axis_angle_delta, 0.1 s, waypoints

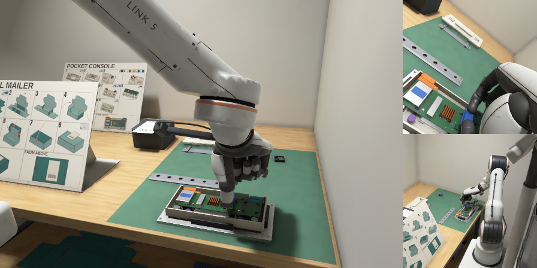R 343 -514 846, 3 -1 -100, 100 -7 3, 6, tips 24 46 155, 26 83 157, 9 64 89, -14 60 79, -31 60 72. Base. Camera -175 -572 1199, 91 21 -36, 21 -98 -4

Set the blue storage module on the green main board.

position: -0.6 0.0 -0.8; rotation: 0.14 0.97 0.18 0.6; gripper: 0.0; thumb: 0.1 0.9 -0.4; index: 0.1 -0.8 -0.4; middle: 0.0 0.0 0.0; ring: 0.0 0.0 0.0; little: 0.1 0.0 0.0
base: 0.0 0.1 0.0
